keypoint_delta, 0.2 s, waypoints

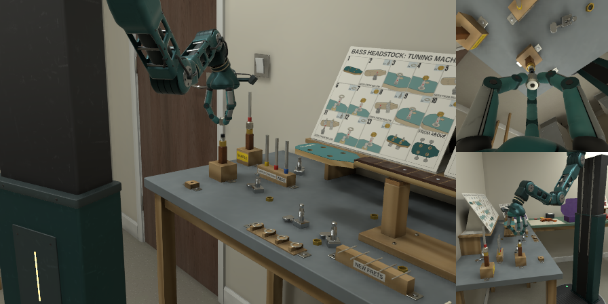R -15 334 1606, 0 100 -8, -56 -7 -83, 19, tips 0 -17 151, 16 9 152, -15 8 152. Base. Camera 1362, 0 26 96, 100 0 0

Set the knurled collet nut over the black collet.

R499505490491498503508503529t501513494i489487493m510492495 B500500500
